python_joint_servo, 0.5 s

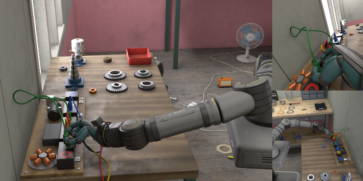R joints -74 82 -69 67 -8 33 164, 653 270 67, 88 23 -42, 28 -96 7, 3, tips 15 27 90, 15 48 91, 5 37 53. Torso joints 504. Camera 371 1163 645, 9 -90 -43, -100 -9 0
arm.servo_j([-1.287, 1.431, -1.210, 1.172, -0.146, 0.580, 2.863])
arm.gripper.move(0.003)
arm.move_thumb(0.015, 0.027, 0.090)
arm.move_index(0.015, 0.048, 0.091)
arm.move_middle(0.005, 0.037, 0.053)
torso.move(0.504)

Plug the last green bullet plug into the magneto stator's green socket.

arm.servo_j([-1.286, 1.472, -1.233, 1.150, -0.089, 0.586, 2.849])
arm.gripper.move(0.000)
arm.move_thumb(0.017, 0.045, 0.080)
arm.move_index(0.019, 0.031, 0.080)
